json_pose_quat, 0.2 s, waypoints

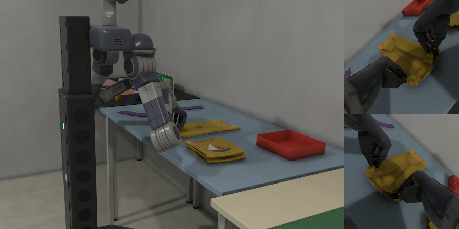R 305 -61 49, -5 13 -99, 93 36 0, 0, tips 15 40 125, 21 52 126, 4 50 125, -13 47 122, -27 49 109. L 306 71 47, -5 -13 -99, -95 32 1, 0, tips 16 -40 125, 22 -52 126, 5 -51 124, -12 -47 121, -27 -49 110. Base. Camera -499 -1603 564, 45 86 -25, 89 -46 2
{"right": {"position": [0.305, -0.061, 0.049], "rotation": [0.058, -0.563, -0.824, -0.038], "gripper": 0.000, "thumb": [0.015, 0.040, 0.125], "index": [0.021, 0.052, 0.126], "middle": [0.004, 0.050, 0.125], "ring": [-0.013, 0.047, 0.122], "little": [-0.027, 0.049, 0.109]}, "left": {"position": [0.306, 0.071, 0.047], "rotation": [0.058, 0.582, -0.810, 0.037], "gripper": 0.000, "thumb": [0.016, -0.040, 0.125], "index": [0.022, -0.052, 0.126], "middle": [0.005, -0.051, 0.124], "ring": [-0.012, -0.047, 0.121], "little": [-0.027, -0.049, 0.110]}, "base": [0.000, 0.000, 0.000]}

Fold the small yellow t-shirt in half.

{"right": {"position": [0.315, -0.061, 0.071], "thumb": [0.019, 0.076, 0.107], "index": [0.019, 0.032, 0.117], "middle": [0.005, 0.042, 0.121], "ring": [-0.013, 0.046, 0.122], "little": [-0.028, 0.049, 0.109]}, "left": {"position": [0.315, 0.072, 0.069], "rotation": [0.058, 0.582, -0.811, 0.037], "thumb": [0.019, -0.076, 0.107], "index": [0.019, -0.030, 0.116], "middle": [0.005, -0.045, 0.121]}}
